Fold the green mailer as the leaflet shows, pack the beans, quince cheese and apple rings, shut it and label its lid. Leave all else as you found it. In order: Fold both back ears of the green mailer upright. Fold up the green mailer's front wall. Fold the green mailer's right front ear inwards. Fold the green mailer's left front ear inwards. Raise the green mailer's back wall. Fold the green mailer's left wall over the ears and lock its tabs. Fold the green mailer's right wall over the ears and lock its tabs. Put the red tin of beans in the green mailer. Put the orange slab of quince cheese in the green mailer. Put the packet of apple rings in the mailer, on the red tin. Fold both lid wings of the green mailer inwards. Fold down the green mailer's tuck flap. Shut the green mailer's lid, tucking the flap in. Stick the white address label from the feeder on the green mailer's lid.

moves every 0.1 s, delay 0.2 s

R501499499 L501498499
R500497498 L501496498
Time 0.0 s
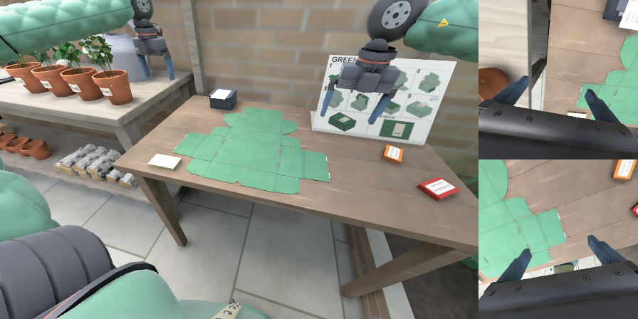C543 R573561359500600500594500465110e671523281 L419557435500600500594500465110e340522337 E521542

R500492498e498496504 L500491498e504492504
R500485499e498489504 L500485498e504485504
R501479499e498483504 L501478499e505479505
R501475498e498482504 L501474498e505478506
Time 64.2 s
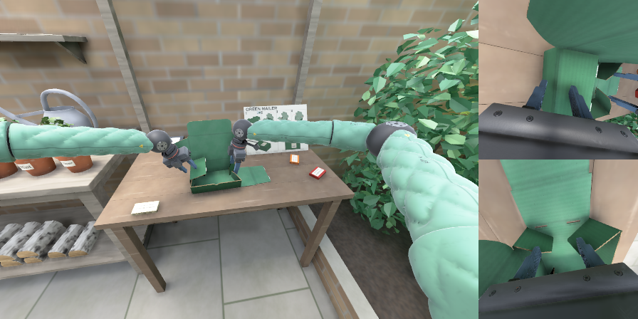C534 R492631424480598504525509404069e616562369 L441626416534588534592462507043e337538315 E491534

R500501499 L500503501499500500503
hold
hold
hold
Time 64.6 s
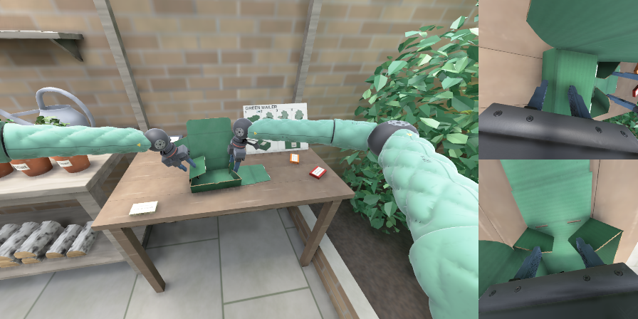C535 R492630423479598505525510404068e617561366 L441625414537587533591459506040e336538310 E491534

hold
hold
R502502497492498497503
R505502496487497495510
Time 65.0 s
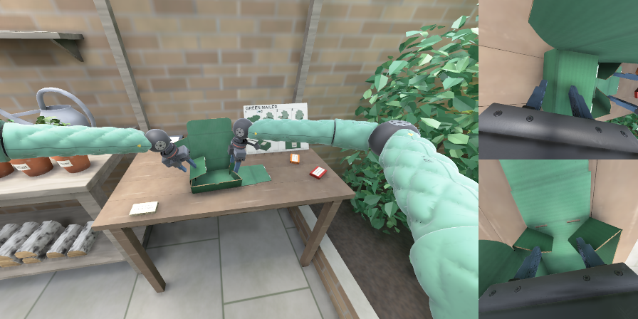C535 R492630422480598505525510404069e617561366 L441625413535587534592461507043e335537310 E491534

R507501496484496497500
R510501498485496499507
R511502498486497500500
R510502498487498500506
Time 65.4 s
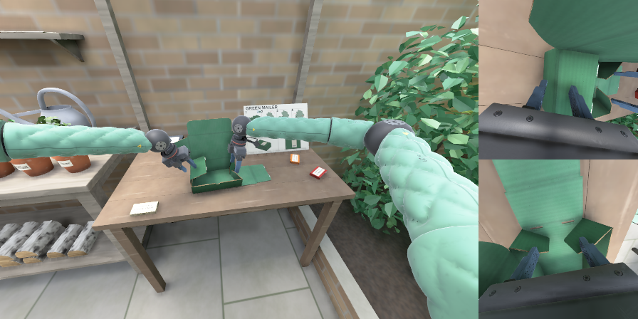C535 R493629422483598494528499404079e614561367 L441626413535587534592461507043e336537311 E491534

R508502498488499500500
R505503497490500500500
R503504497493501499500
hold
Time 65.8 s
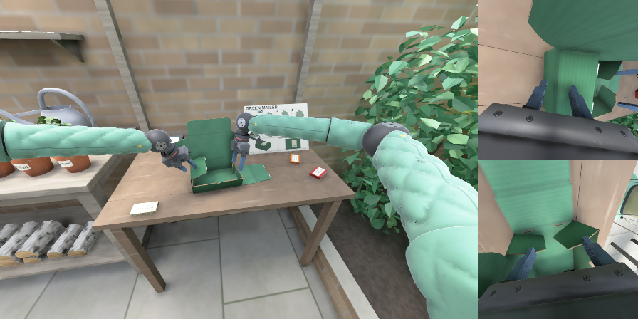C535 R496627422482595475533482407090e613563368 L441626413535587534592461507043e336537311 E491534

hold
hold
R501507498501501498496
R500509499505501498486
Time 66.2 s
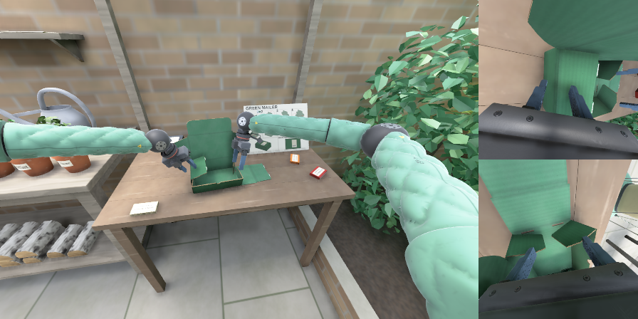C535 R497627421481594472533479408090e613564368 L441626413535587534592461507043e336537311 E491534

R500511502507501499500
R500511504507501499480
R500513505507501499500
R499515504506501498477
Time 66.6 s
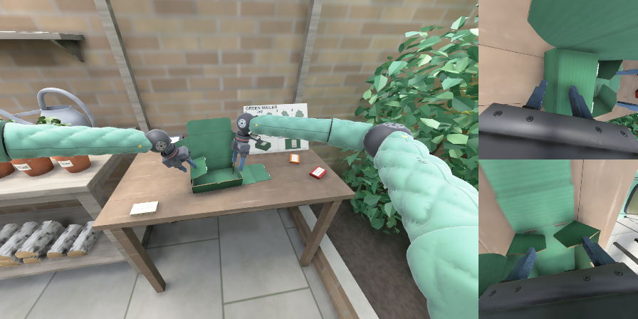C535 R496628422481596481532488406089e614563367 L441626414535587534592461507043e336537311 E491534

R499516502505502498500
R500514499505503498500
R501515499504503497500
R501516499503502497500
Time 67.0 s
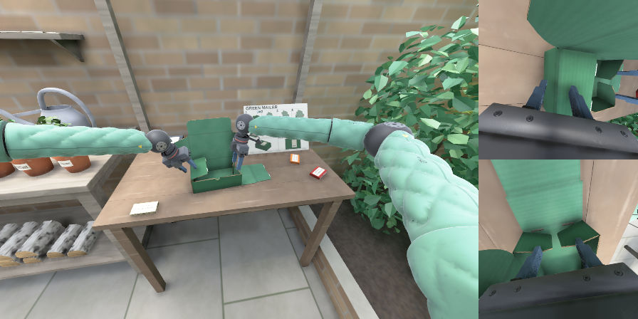C535 R495629425481598490529496405065e615563367 L441626413535588534592461507043e336537311 E491534

hold
hold
hold
L502502500497500496471
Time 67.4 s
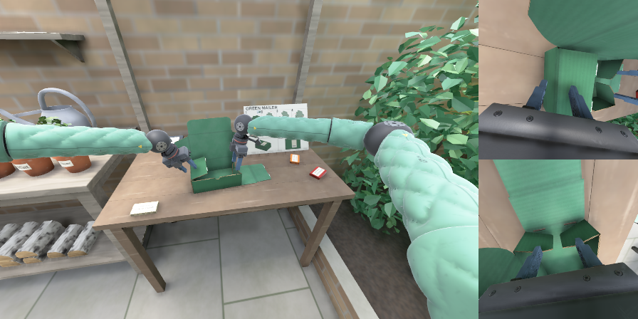C535 R495629425482598493527498404064e614562368 L441626414534587534592461507043e336537312 E491534

L503502500494500490486
L504503501492499488500
L504503501492499488511
R503515498500500498500 L504503501492500487500
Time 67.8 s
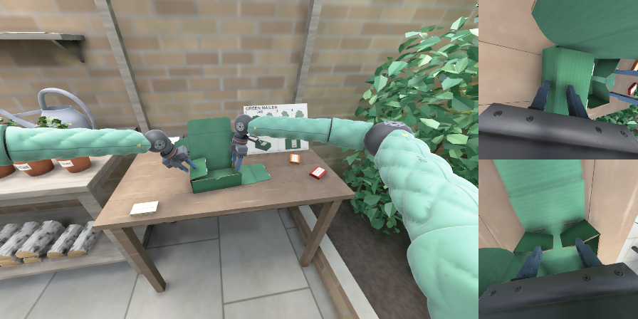C535 R495629425482598494527499404064e614562368 L442626414543586529588453509026e335541311 E491534

L504502501494500488500
L504504502498499497500
L503506503502499506500e510490511
Re494505503 L504506504504499511500e513481514
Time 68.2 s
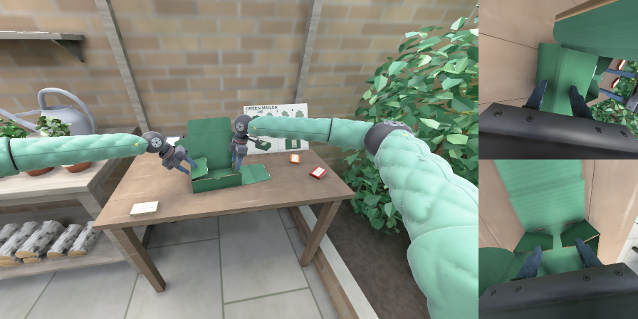C535 R495629425483598494527499404064e615562368 L443628414556580521579440515044e333550310 E491534

L503506504505498512500
L501507503505498512500
L500509502505498512500
L499508502505498512500
